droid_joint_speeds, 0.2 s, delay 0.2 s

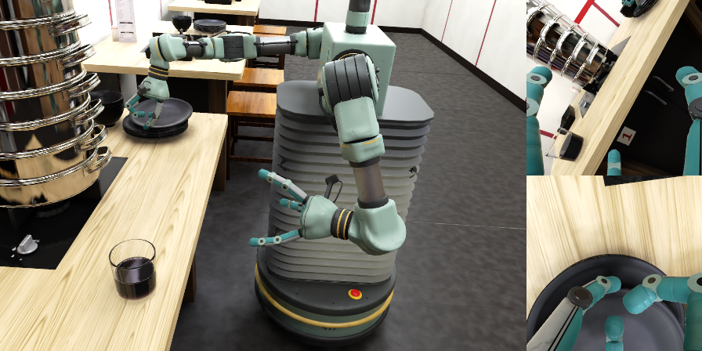R joints 83 0 -75 58 102 -95 125, 639 88 50, 22 26 -94, 76 -65 0, 9, tips 0 0 147, 16 9 108, -16 9 108. L joints 145 65 106 100 -58 -134 -59, 251 553 88, 88 -45 -12, -46 -80 -38, 142, tips 0 82 147, 71 -41 147, -71 -41 147. Torso joints 195. Camera 268 1314 603, 0 -87 -50, -100 -3 5

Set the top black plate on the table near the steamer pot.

[0.17, 0.00, 0.05, 0.00, 0.20, -0.16, 0.08, 0.94, 0.000, 0.000, 0.000, 0.000, 0.000, 0.000, 0.000, 0.000, 0.000, 0.00, 0.01, 0.00, -0.01, 0.00, 0.00, 0.01, 0.00, 0.000, 0.000, 0.000, 0.000, 0.000, 0.000, 0.000, 0.000, 0.000, 0.000]
